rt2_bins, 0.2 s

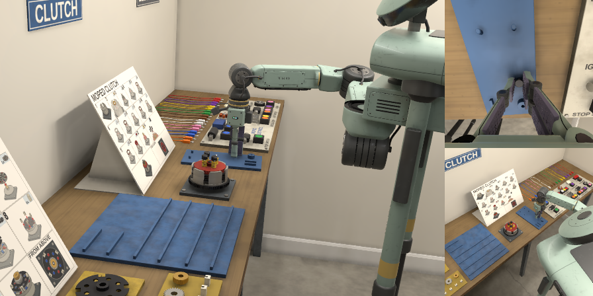R 658 -161 851, 0 0 -100, 25 -97 0, 15. Base. Camera -13 1371 1426, 40 -86 -32, -89 -44 6

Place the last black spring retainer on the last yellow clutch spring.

0 126 138 140 128 128 118 229 128 128 128
